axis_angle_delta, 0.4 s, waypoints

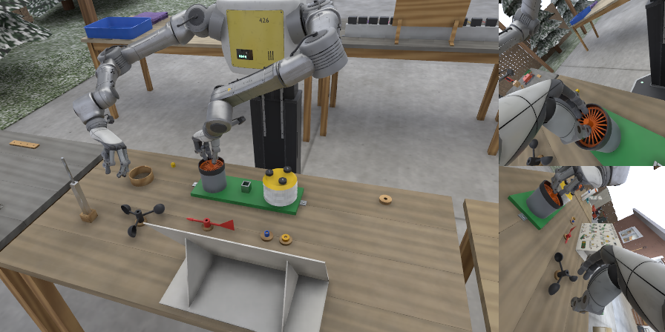R 669 -335 159, 44 2 -90, 17 98 11, 46, tips 14 21 134, 25 85 136, 7 82 136, -11 43 71. L 496 -65 138, 1 -1 -100, 49 87 0, 22, tips 15 -31 134, 26 -69 136, 7 -70 136, -11 -44 68. Base. Camera 1404 446 847, -75 -30 -59, -33 94 -7

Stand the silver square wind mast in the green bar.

right position: 2.2 -5.7 1.4; rotation: -0.25 -0.88 0.41 16.6; gripper: 3.6; thumb: 0.0 0.6 0.0; index: 0.0 -0.8 0.0; middle: 0.0 -0.5 0.0; ring: 0.0 0.0 -0.1
left position: 1.0 2.0 3.7; rotation: 0.02 0.01 1.00 4.5; gripper: 2.2; thumb: 0.0 0.0 0.0; index: 0.0 0.0 0.0; middle: 0.0 0.0 0.0; ring: 0.0 0.1 0.3
base: 0.0 0.0 0.0
